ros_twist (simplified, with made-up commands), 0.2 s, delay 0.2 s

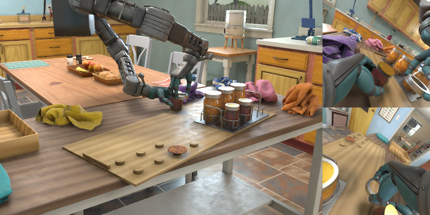R 416 -294 111, 1 0 -100, -91 -41 0, 49, tips 15 15 124, 24 79 125, 6 79 125, -10 41 59. L 420 -200 46, 46 -77 -43, -87 -50 -4, 51, tips 16 -14 125, 21 -79 125, 4 -79 125, -12 -76 121. Base. Camera -42 -1648 496, 25 92 -30, 97 -26 1

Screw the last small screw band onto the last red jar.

right_twist: {linear: {x: 0.008, y: 0.141, z: 0.002}, angular: {x: -0.01, y: -0.02, z: 0.73}}
right_gripper: {position: 0.035}
right_thumb: {thumb_x: 0.000, thumb_y: 0.017, thumb_z: -0.004}
right_index: {index_x: -0.001, index_y: -0.005, index_z: -0.004}
right_middle: {middle_x: -0.002, middle_y: -0.005, middle_z: -0.002}
right_ring: {ring_x: 0.000, ring_y: 0.000, ring_z: 0.000}
left_twist: {linear: {x: 0.000, y: 0.000, z: 0.000}, angular: {x: 0.00, y: 0.00, z: 0.00}}
left_gripper: {position: 0.036}
left_thumb: {thumb_x: -0.005, thumb_y: 0.032, thumb_z: 0.017}
left_index: {index_x: 0.001, index_y: -0.019, index_z: 0.007}
left_middle: {middle_x: -0.002, middle_y: -0.012, middle_z: 0.005}
left_ring: {ring_x: -0.001, ring_y: -0.006, ring_z: 0.004}
cmd_vel: {linear: {x: 0.000, y: 0.000}, angular: {z: 0.00}}
